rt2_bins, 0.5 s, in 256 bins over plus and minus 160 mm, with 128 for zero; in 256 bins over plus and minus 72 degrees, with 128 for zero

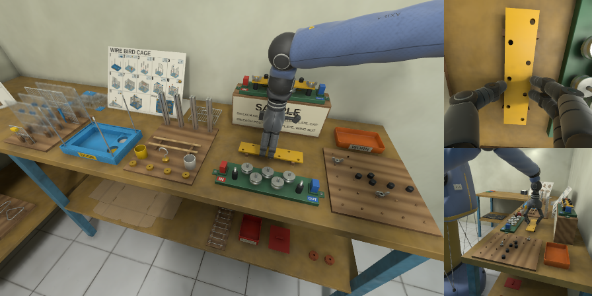R 736 69 28, 0 1 -100, -100 -9 0, 43, tips 0 -34 176, 15 33 178, -15 32 178. Camera 135 27 544, 69 27 -67, 36 -93 0

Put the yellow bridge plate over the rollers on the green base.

0 128 128 127 128 128 128 220 128 132 128 128 128 128 128 124 128
